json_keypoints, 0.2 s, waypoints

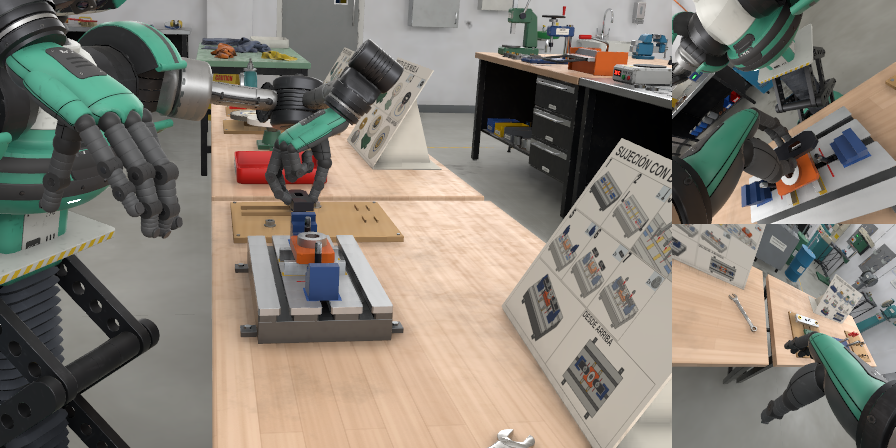R 467 -400 258, 0 1 -100, 100 0 0, 96, tips 15 -12 123, 21 106 124, 4 106 125, -13 107 122, -28 104 102. L 398 154 142, 0 -1 -100, 85 53 -1, 24, tips 15 -26 124, 23 -65 126, 6 -66 125, -10 -43 56, -22 -42 51. Base. Camera 880 -943 437, -34 90 -27, 93 37 4
{"right": {"points": [467.6, -401.0, 378.0, 409.3, -400.5, 258.1, 525.3, -400.1, 257.8], "thumb": [15.0, -12.0, 123.1], "index": [21.1, 105.7, 124.2], "middle": [4.0, 106.3, 125.3], "ring": [-12.5, 106.7, 121.6], "little": [-28.1, 104.4, 102.2]}, "left": {"points": [398.1, 154.9, 262.2, 416.4, 165.8, 142.0, 378.9, 142.6, 142.3], "thumb": [15.1, -26.3, 124.4], "index": [23.1, -65.3, 126.0], "middle": [6.0, -65.6, 125.3], "ring": [-10.0, -43.0, 55.7], "little": [-21.9, -42.1, 50.6]}, "base": [0.0, 0.0, 0.000]}

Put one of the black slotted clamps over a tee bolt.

{"right": {"points": [467.6, -401.3, 378.0, 409.3, -400.6, 258.2, 525.3, -400.2, 257.9]}, "left": {"points": [430.7, 110.2, 262.8, 443.9, 115.6, 142.8, 419.2, 100.0, 142.9], "thumb": [18.2, -54.0, 114.8], "index": [21.1, -48.7, 120.7], "middle": [5.5, -52.2, 120.0], "ring": [-10.2, -43.2, 55.6], "little": [-21.2, -41.3, 51.2]}, "base": [-0.1, -0.1, 0.000]}
